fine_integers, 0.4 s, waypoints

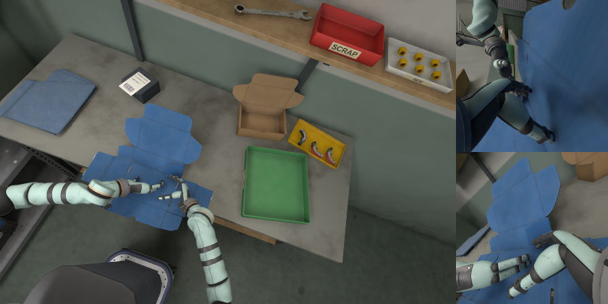R 511 -65 893, -10 95 -31, 97 2 -26, 81, tips 13 -11 103, 18 89 104, 4 89 105. L 517 12 863, 65 7 -76, -14 99 -3, 81, tips 13 7 103, 18 -88 104, 4 -89 105. Base. Camera 329 -245 1757, 43 0 -90, 32 -94 15
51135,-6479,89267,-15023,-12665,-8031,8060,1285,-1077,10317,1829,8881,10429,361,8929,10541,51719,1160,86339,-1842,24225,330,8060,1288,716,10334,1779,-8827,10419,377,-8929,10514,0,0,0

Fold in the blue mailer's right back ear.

51163,-12604,90606,-15001,-12654,-8014,8060,1258,-1031,10331,1822,8875,10431,350,8918,10494,51732,1415,85444,-1751,24334,653,6855,1769,550,10384,2449,-7243,10760,384,-8929,10512,3,6,2
